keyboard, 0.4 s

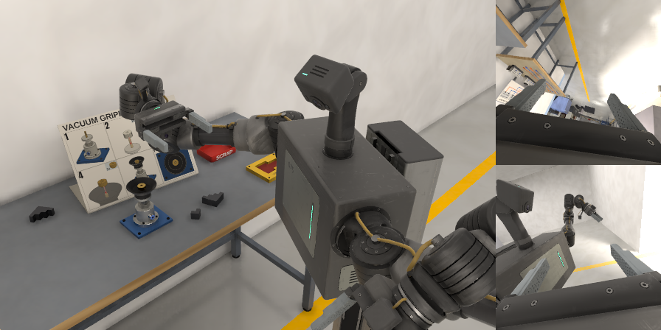R -134 503 924, 68 7 -73, -73 2 -68, 110. L 130 574 411, -67 73 -13, 37 17 -91, 110. Base. Camera 968, 0 53 85, 100 0 0

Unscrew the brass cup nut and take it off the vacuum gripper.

R> w1 L> a1 B 0 0 -12.8
